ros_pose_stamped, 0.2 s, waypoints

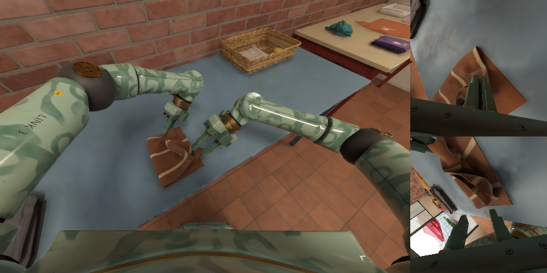R 388 18 85, -38 72 -58, -4 -64 -77, 40. L 496 159 49, -42 53 -74, 69 -34 -64, 3. Base. Head 0 56. Camera 163 0 498, 56 0 -83, 0 -100 0
right_pose: {position: {x: 0.3878, y: 0.0184, z: 0.0845}, orientation: {x: -0.886, y: -0.063, z: 0.183, w: 0.421}}
right_gripper: {position: 0.0398}
left_pose: {position: {x: 0.4959, y: 0.1589, z: 0.0492}, orientation: {x: -0.817, y: -0.449, z: 0.058, w: 0.357}}
left_gripper: {position: 0.0028}
base: {forward: 0.0000, left: 0.0000, turn_left: 0.000}
head: {pan: 0.001, tilt: 0.978}

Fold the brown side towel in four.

right_pose: {position: {x: 0.3911, y: 0.0078, z: 0.0947}, orientation: {x: -0.902, y: -0.079, z: 0.161, w: 0.394}}
left_pose: {position: {x: 0.4959, y: 0.1589, z: 0.0491}, orientation: {x: -0.817, y: -0.449, z: 0.058, w: 0.357}}
left_gripper: {position: 0.0010}
base: {forward: 0.0001, left: 0.0000, turn_left: 0.000}
